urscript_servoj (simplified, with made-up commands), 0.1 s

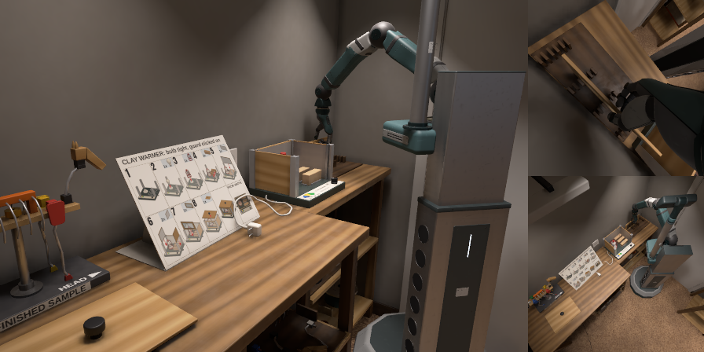R joints -34 47 88 45 165, 552 320 138, 39 45 -80, -53 -60 -60, 5, tips 17 48 121, 23 66 100, 5 69 107. Torso joints 778. Base. Camera -1205 867 471, 95 -16 -27, -17 -99 0
servoj([-0.5855, 0.8194, 1.5371, 0.7875, 2.8722])
rq_move(243)
set_thumb([0.017, 0.048, 0.121])
set_index([0.023, 0.066, 0.100])
set_middle([0.005, 0.069, 0.107])
set_torso([0.778])
set_base([0.000, 0.000, 0.0000])

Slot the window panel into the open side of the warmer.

servoj([-0.5856, 0.8310, 1.5406, 0.7664, 2.8724])
rq_move(242)
set_thumb([0.017, 0.047, 0.121])
set_middle([0.005, 0.068, 0.107])
set_base([0.000, 0.000, -0.0001])
